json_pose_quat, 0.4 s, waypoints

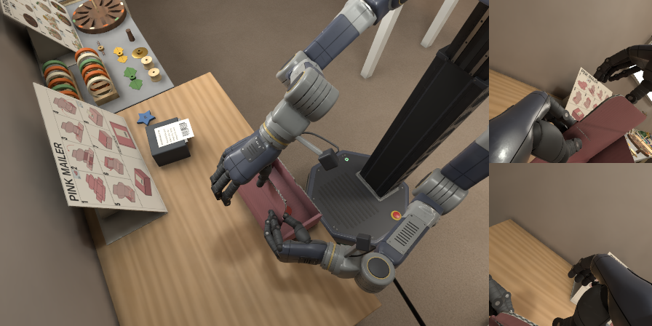R 632 24 278, 18 0 -98, 98 1 18, 67, tips 15 6 124, 21 88 125, 4 88 125, -12 88 122, -27 89 109. L 591 76 181, 0 -99 -17, -99 2 -13, 1, tips 15 -30 124, 26 -46 124, 4 -46 124, -13 -46 120, -28 -49 109. Base. Camera 728 247 832, -21 -44 -87, -87 50 -5
{"right": {"position": [0.632, 0.024, 0.278], "rotation": [0.064, 0.699, 0.709, 0.061], "gripper": 0.067, "thumb": [0.015, 0.006, 0.124], "index": [0.021, 0.088, 0.125], "middle": [0.004, 0.088, 0.125], "ring": [-0.012, 0.088, 0.122], "little": [-0.027, 0.089, 0.109]}, "left": {"position": [0.591, 0.076, 0.181], "rotation": [0.424, 0.506, -0.574, 0.484], "gripper": 0.001, "thumb": [0.015, -0.030, 0.124], "index": [0.026, -0.046, 0.124], "middle": [0.004, -0.046, 0.124], "ring": [-0.013, -0.046, 0.120], "little": [-0.028, -0.049, 0.109]}, "base": [0.000, 0.000, 0.000]}

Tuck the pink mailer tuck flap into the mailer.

{"right": {"position": [0.602, 0.024, 0.273], "rotation": [0.068, 0.699, 0.708, 0.066], "gripper": 0.068, "thumb": [0.015, 0.005, 0.124], "index": [0.022, 0.089, 0.125], "middle": [0.004, 0.089, 0.125], "little": [-0.027, 0.090, 0.109]}, "left": {"position": [0.590, 0.078, 0.178], "rotation": [0.424, 0.509, -0.574, 0.482], "gripper": 0.000, "thumb": [0.011, -0.061, 0.112], "index": [0.020, -0.037, 0.120], "middle": [0.006, -0.031, 0.114], "ring": [-0.011, -0.043, 0.119]}}
